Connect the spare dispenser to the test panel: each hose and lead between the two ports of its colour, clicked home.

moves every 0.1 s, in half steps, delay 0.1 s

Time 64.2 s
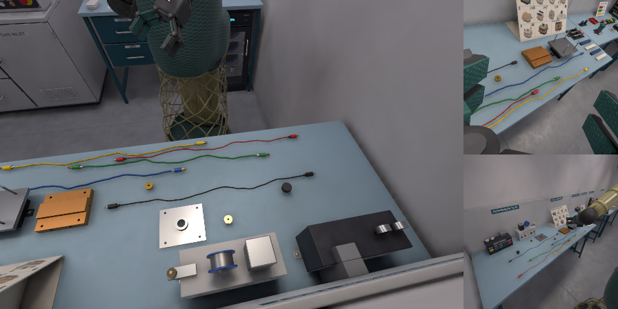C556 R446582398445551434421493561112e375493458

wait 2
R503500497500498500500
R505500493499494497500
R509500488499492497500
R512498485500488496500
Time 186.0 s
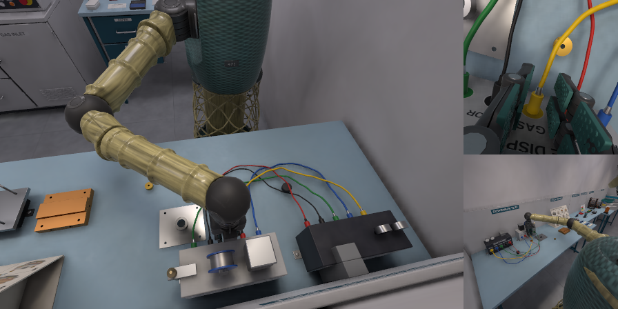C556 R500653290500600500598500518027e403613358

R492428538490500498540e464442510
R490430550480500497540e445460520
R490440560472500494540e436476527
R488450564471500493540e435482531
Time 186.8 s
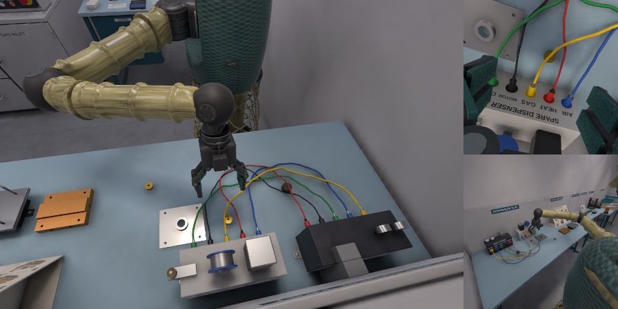C556 R496630314507593464598500518100e380600368

R490474560482500497500
R493480547
R496488528498500499500
R498496510
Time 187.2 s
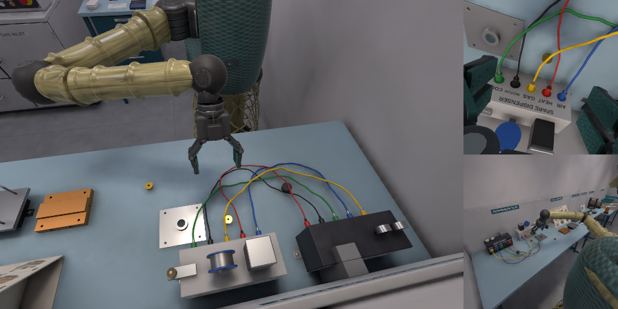C556 R493624326509588454598500518100e372598373

hold
hold
hold
hold
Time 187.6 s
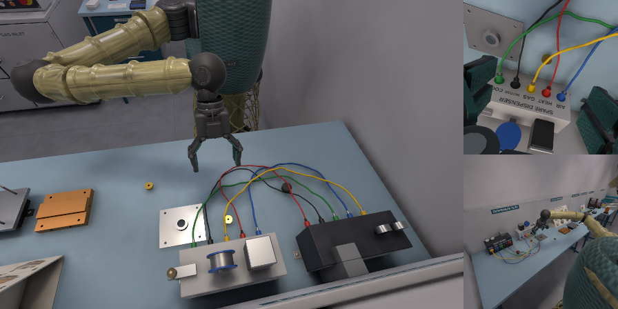C556 R493624327509588454598500518100e372597374

hold
hold
hold
hold
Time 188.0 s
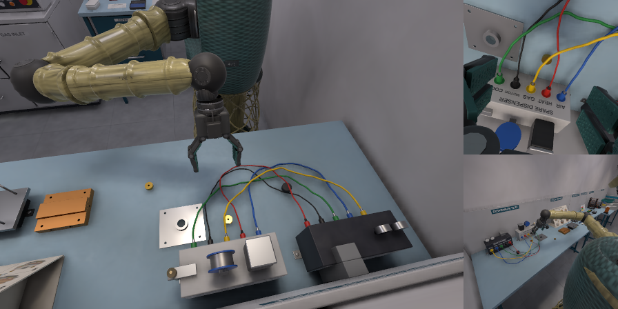C556 R493624327509588454598500518100e372597374

hold
hold
hold
hold
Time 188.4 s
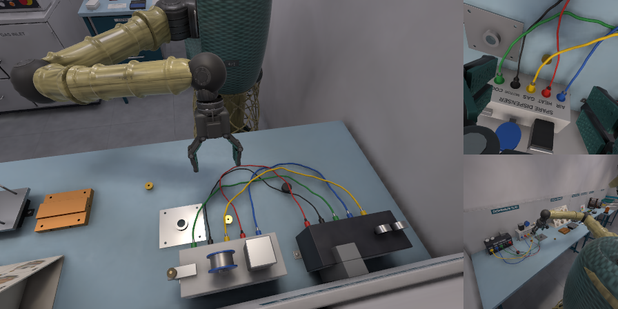C556 R493624327509588454598500518100e372597374

done
